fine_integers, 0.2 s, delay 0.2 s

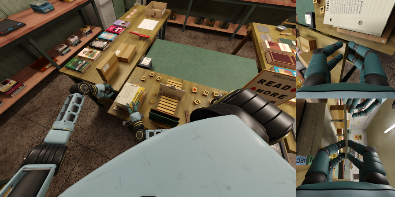R 439 -81 120, 99 -11 0, 0 0 100, 0, tips 18 -5 129, 19 9 130, -19 7 130, -19 -6 130. L 596 3 149, 27 -54 -80, -63 52 -57, 11, tips 19 13 131, 19 -14 131, -19 -14 131, -19 14 131. Base. Head -30 60. Camera 111 -34 739, 43 -25 -87, -50 -87 0
43862,-8138,12013,12576,11274,11252,0,1847,-478,12940,1857,882,12966,-1857,738,12988,-1857,-636,12997,59569,266,14853,-11418,27046,-9882,1093,1856,1343,13113,1857,-1370,13083,-1857,-1371,13084,-1857,1362,13087,0,0,0,-5240,10466

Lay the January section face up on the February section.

44368,-7516,11676,12731,11312,11187,0,1846,1940,11334,1857,-3099,9671,-1857,-3077,9743,-1857,3164,9700,59563,284,14861,-11417,27051,-9860,1134,1856,1361,13119,1857,-1385,13128,-1857,-1386,13128,-1857,1375,13132,-7,13,2,-5233,10466
